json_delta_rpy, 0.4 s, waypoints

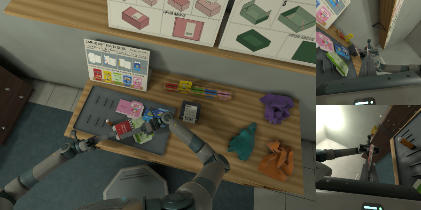R 405 -42 188, -22 97 -10, 34 -2 -94, 2. L 428 0 195, 22 -97 10, -34 2 94, 0. Base. Camera 205 -196 1131, 35 -6 -93, -14 -99 1

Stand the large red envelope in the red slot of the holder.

{"right": {"position": {"x": 0.5, "y": -1.1, "z": 0.3}, "rotation": {"roll": -0.5, "pitch": 0.0, "yaw": 0.0}, "grip": 0.00}, "left": {"position": {"x": 0.2, "y": -0.4, "z": 0.1}, "rotation": {"roll": -1.0, "pitch": 0.0, "yaw": -0.2}}, "base": {"forward": 0.1, "left": 1.1, "turn_left": -11.6}}
